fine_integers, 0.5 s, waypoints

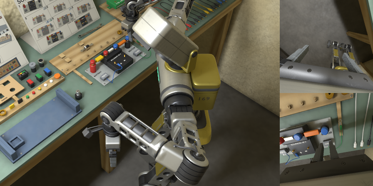R 192 -450 958, -5 6 -100, -70 -71 -1, 19. L 292 312 1115, 0 0 -100, 0 -100 0, 110. Base. Camera 277 1031 2279, -6 -64 -76, -100 5 4
19209,-45005,95783,-28703,11817,1046,1881,29247,31193,111500,31409,11,-2,11000,0,0,0

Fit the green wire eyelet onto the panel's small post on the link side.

16117,-51154,91410,-28637,11688,1474,1881,29262,31183,111509,31413,10,3,11000,-3,0,0
